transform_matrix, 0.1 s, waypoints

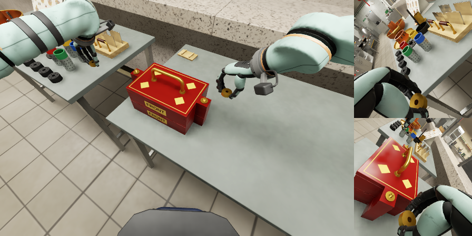R 505 -129 168, 0 0 -100, 78 63 0, 23, tips 13 21 104, 20 56 105, 5 56 105. L 672 350 143, 0 0 -100, -44 -90 0, 22, tips 13 -20 105, 21 -55 105, 5 -56 105. Base. Camera 203 4 473, 56 3 -83, 4 -100 -1
right matrix: -0.631 0.776 0.000 0.505 0.776 0.631 -0.003 -0.129 -0.003 -0.002 -1.000 0.168; gripper: 0.023; thumb: 0.013 0.021 0.104; index: 0.020 0.056 0.105; middle: 0.005 0.056 0.105
left matrix: 0.897 -0.442 0.003 0.672 -0.442 -0.897 0.004 0.350 0.001 -0.005 -1.000 0.143; gripper: 0.022; thumb: 0.013 -0.020 0.105; index: 0.021 -0.055 0.105; middle: 0.005 -0.056 0.105
base: 0.000 0.000 0.000

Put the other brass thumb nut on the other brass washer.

right matrix: -0.627 0.779 0.001 0.506 0.779 0.627 -0.001 -0.099 -0.001 0.000 -1.000 0.162; gripper: 0.009; thumb: 0.013 0.029 0.103; index: 0.020 0.054 0.104; middle: 0.005 0.051 0.104
left matrix: 0.897 -0.442 0.003 0.667 -0.442 -0.897 0.004 0.315 0.001 -0.005 -1.000 0.159; gripper: 0.008; thumb: 0.013 -0.029 0.103; index: 0.019 -0.050 0.104; middle: 0.005 -0.051 0.104
base: 0.000 0.000 -0.001
